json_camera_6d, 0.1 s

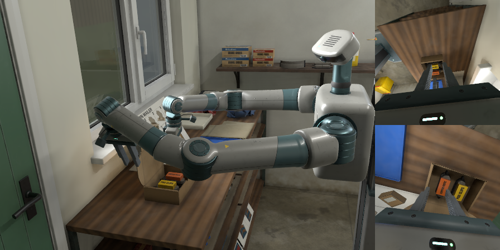R -57 158 1636, 2 94 33, -18 33 -93, 52. L -204 135 1341, 19 70 69, -94 -6 33, 35. Base. Camera 821, -6 -94 -34
{"right": {"position": [-0.057, 0.158, 1.636], "rotation": [0.983, 0.045, -0.177, -0.182, 0.328, -0.927], "gripper": 0.052}, "left": {"position": [-0.204, 0.135, 1.341], "rotation": [-0.272, 0.709, -0.650, -0.943, -0.062, 0.327], "gripper": 0.035}, "base": [0.000, 0.000, 0.000]}

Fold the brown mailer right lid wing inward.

{"right": {"position": [-0.050, 0.133, 1.659], "rotation": [1.000, -0.001, 0.026, 0.025, 0.298, -0.954], "gripper": 0.052}, "left": {"position": [-0.204, 0.135, 1.341], "rotation": [-0.273, 0.709, -0.651, -0.943, -0.062, 0.327], "gripper": 0.035}, "base": [0.000, 0.000, 0.000]}
